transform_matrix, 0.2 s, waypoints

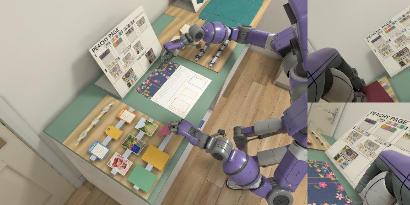R 648 -240 64, 32 32 -89, 86 29 41, 9, tips 15 29 124, 15 63 126, 6 44 75, -10 40 66. L 566 187 97, 65 -28 -71, -65 28 -71, 0, tips 15 -39 125, 24 -51 126, 7 -52 126, -10 -41 63. Base. Camera 581 652 947, 8 -56 -82, -99 -15 0
right matrix: -0.388 0.865 0.319 0.648 0.902 0.286 0.324 -0.240 0.189 0.413 -0.891 0.064; gripper: 0.009; thumb: 0.015 0.029 0.124; index: 0.015 0.063 0.126; middle: 0.006 0.044 0.075; ring: -0.010 0.040 0.066
left matrix: -0.399 -0.651 0.646 0.566 -0.917 0.282 -0.282 0.187 0.001 -0.705 -0.709 0.097; gripper: 0.000; thumb: 0.015 -0.039 0.125; index: 0.024 -0.051 0.126; middle: 0.007 -0.052 0.126; ring: -0.010 -0.041 0.063
base: 0.000 0.000 0.000

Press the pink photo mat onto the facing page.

right matrix: -0.384 0.866 0.320 0.649 0.906 0.286 0.313 -0.240 0.179 0.410 -0.894 0.064; gripper: 0.010; index: 0.015 0.064 0.126; middle: 0.006 0.043 0.075
left matrix: -0.393 -0.655 0.646 0.597 -0.919 0.270 -0.286 0.098 0.013 -0.706 -0.708 0.118; thumb: 0.015 -0.045 0.123; index: 0.023 -0.048 0.125; middle: 0.006 -0.049 0.124; ring: -0.010 -0.041 0.062
base: 0.001 0.000 0.000
